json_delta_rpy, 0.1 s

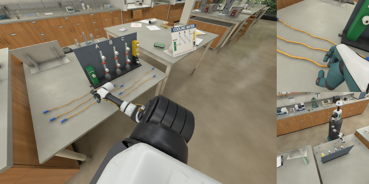R 556 -339 44, 15 41 -90, 93 -37 -2, 15, tips 17 26 107, 17 68 108, 6 44 74, -10 41 66, -22 39 60. Base. Head -64 49. Camera 37 -75 709, 27 -59 -76, -90 -44 2

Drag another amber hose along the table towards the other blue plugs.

{"arm": {"position": {"x": -10.7, "y": -19.0, "z": -2.2}, "rotation": {"roll": 0.3, "pitch": -0.1, "yaw": 1.3}, "grip": 0.16}}
